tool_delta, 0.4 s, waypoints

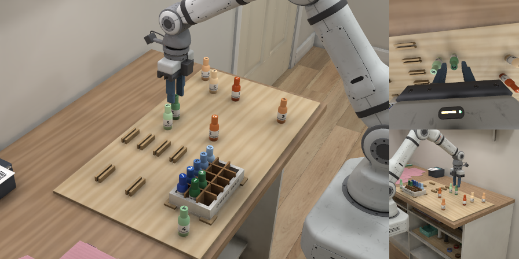R -28 808 1310, 0 100 -1, 51 1 86, 36. Camera 894, 2 58 82, 100 -3 0

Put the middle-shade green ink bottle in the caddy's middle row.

R500500508500500500500
